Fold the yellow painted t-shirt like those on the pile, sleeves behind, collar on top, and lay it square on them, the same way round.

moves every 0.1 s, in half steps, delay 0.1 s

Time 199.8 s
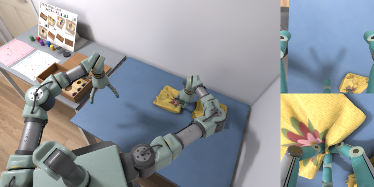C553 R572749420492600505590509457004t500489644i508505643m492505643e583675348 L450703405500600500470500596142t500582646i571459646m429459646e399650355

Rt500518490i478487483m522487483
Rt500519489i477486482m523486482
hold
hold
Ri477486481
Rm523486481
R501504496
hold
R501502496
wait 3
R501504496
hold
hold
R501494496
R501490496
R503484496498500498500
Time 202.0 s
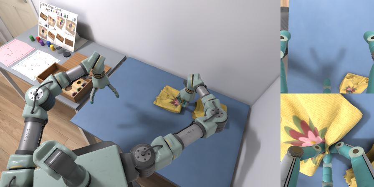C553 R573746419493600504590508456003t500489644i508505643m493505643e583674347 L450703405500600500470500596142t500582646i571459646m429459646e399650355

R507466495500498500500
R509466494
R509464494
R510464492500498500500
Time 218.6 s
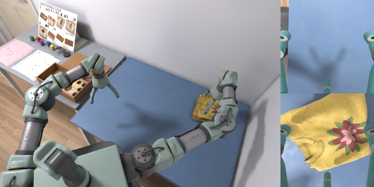C553 R613729406500600500528500404142t500418646i571541647m429541647e587672339 L450703405500600500470500596142t500582646i571459646m429459646e399650355

R498520498
R496518497
R498516498
R497514495
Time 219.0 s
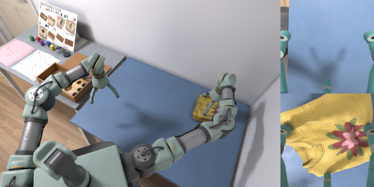C553 R613734406500600500528500404142t500418646i571541647m429541647e587672339 L450703405500600500470500596142t500582646i571459646m429459646e399650355

R499512496
hold
hold
R498498498
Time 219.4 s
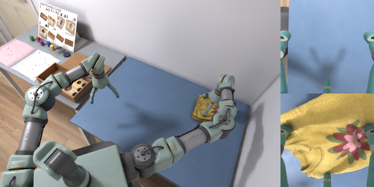C553 R613736406500600500528500404142t500418646i571541647m429541647e587673339 L450703405500600500470500596142t500582646i571459646m429459646e399650355

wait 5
R499498496
R499500496
hold
hold
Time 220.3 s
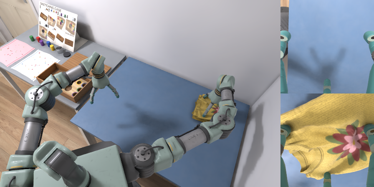C553 R613737406500600500528500404142t500418646i571541647m429541647e587673339 L450703405500600500470500596142t500582646i571459646m429459646e399650355

R498498498
hold
R496500497
Rt500501501
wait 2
Rt500501500
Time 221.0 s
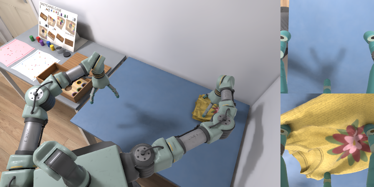C553 R613737406500600500528500404142t500418647i571541647m429541647e587673339 L450703405500600500470500596142t500582646i571459646m429459646e399650355

R498498498
R498500498
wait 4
Rm499500500
R498500498
hold
Rm500499500
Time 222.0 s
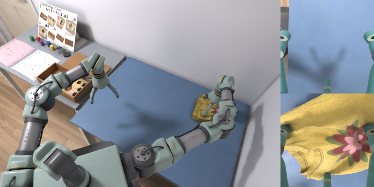C553 R613738406500600500528500404142t500418647i571541647m429541646e587673339 L450703405500600500470500596142t500582646i571459646m429459646e399650355

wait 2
R498492498
R499486496m501499500
R499478496
R499474496
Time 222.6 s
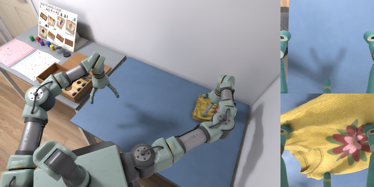C553 R613737406500600500528500404142t500418647i571541647m429540646e587673339 L450703405500600500470500596142t500582646i571459646m429459646e399650355

R496470497m500501500
R496468497
R496464497
R496464497t500499500
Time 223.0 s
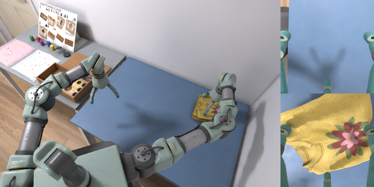C553 R613732406500600500528500404142t500419647i571541647m429541646e588672339 L450703405500600500470500596142t500582646i571459646m429459646e399650355

R496462497503500494500
R496460497504500489500
R497458495507500483500
R495456495510500481500
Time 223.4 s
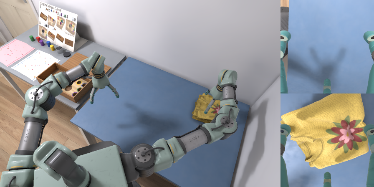C553 R613726406504600502528501404142t500418647i571541647m429541646e588671338 L450703405500600500470500596142t500582646i571459646m429459646e399650355

R494456497510502481500
R493456497510500481500
R492456499510500481500
R492456499510500481500
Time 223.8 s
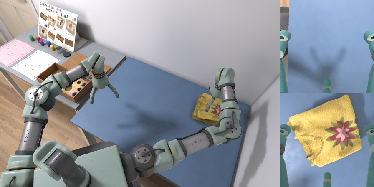C553 R613718406516598508528503404142t500418647i571541647m429541646e590670333 L450703405500600500470500596142t500582646i571459646m429459646e399650355

R494456499510500481500
R494456499510500481500
R492458499510500481500
R492460499509500483500
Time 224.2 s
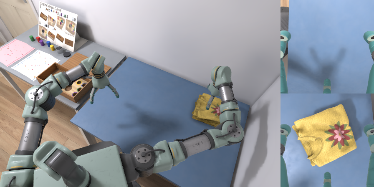C553 R612711406527595514529505404142t500418647i571541647m429541646e591670329 L450703405500600500470500596142t500582646i571459646m429459646e399650355

R492462499507500485500
R494462499507500485500
R494464499507500485500
R494466499507500487500
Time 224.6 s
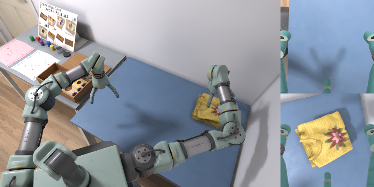C553 R611704407536591518529507405142t500418647i571541647m429541646e592669328 L450703405500600500470500596142t500582646i571459646m429459646e399650355

R494470499506500489500
R494474499504500491500
hold
R498490500501500496500
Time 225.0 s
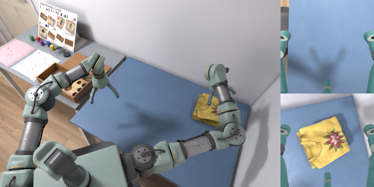C553 R611700407543588521530508405142t500418647i571541647m429541646e592669327 L450703405500600500470500596142t500582646i571459646m429459646e399650355

hold
R498496498
hold
R497496495
R487496493500498500500
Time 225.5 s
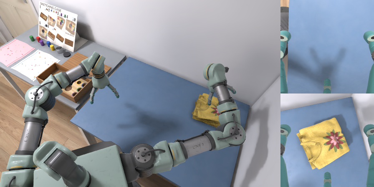C553 R611699407543588521530508405142t500418647i571541647m429541646e592669327 L450703405500600500470500596142t500582646i571459646m429459646e399650355

R475494491
R461494491498494500500
R451492489498494500500
R441494487496492501500
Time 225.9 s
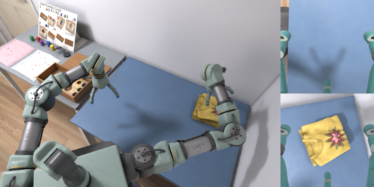C553 R605699406543588522533507406142t500418647i571541647m429541646e592669327 L450703405500600500470500596142t500582646i571459646m429459646e399650355

R438494484496492501500
R432492485496490501500
R430492485496490499500
R426492484494490499500
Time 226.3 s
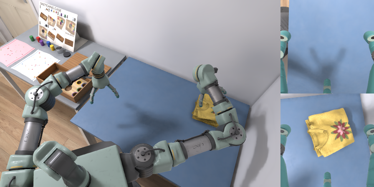C553 R593698404542588522538505408142t500418647i571541647m429541646e592668328 L450703405500600500470500596142t500582646i571459646m429459646e399650355

R424492482494490501500
R424492482494490501500
R428492482496492501500
R434494486496492499500
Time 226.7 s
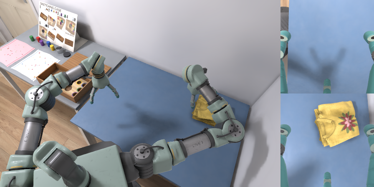C553 R582698401541589521543502410142t500418647i571541647m429541646e591667330 L450703405500600500470500596142t500582646i571459646m429459646e399650355

R441494487496492501500
R449494488496492501500
R456494488
R459494488498496500500
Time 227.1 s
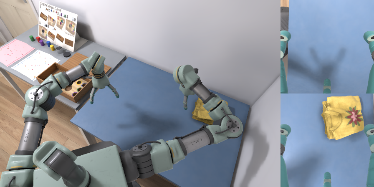C553 R571697399539589521547500412142t500418647i571541647m429541646e590665333 L450703405500600500470500596142t500582646i571459646m429459646e399650355

R461494489498496500500
R463496489498494500500
R473496493
R485496495
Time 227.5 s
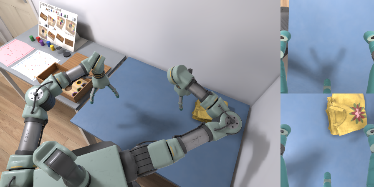C553 R565697398539590521549499413142t500418647i571541647m429541646e588662336 L450703405500600500470500596142t500582646i571459646m429459646e399650355

hold
hold
hold
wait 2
R501498494
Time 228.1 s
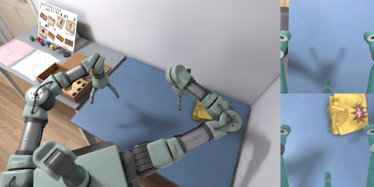C553 R563697398539590521550499413142t500418647i571541647m429541646e588661337 L450703405500600500470500596142t500582646i571459646m429459646e399650355

R501498492
hold
hold
hold
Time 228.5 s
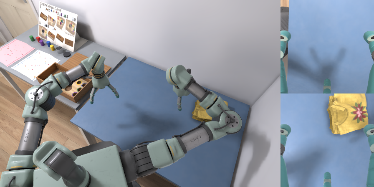C553 R564697398539590521550499413142t500418647i571541647m429541646e588661336 L450703405500600500470500596142t500582646i571459646m429459646e399650355

hold
hold
hold
hold
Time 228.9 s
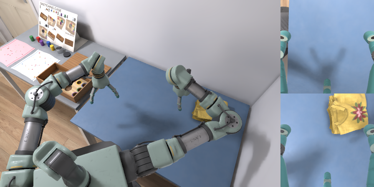C553 R564697398539590521550499413142t500418647i571541647m429541646e588661336 L450703405500600500470500596142t500582646i571459646m429459646e399650355

hold
hold
hold
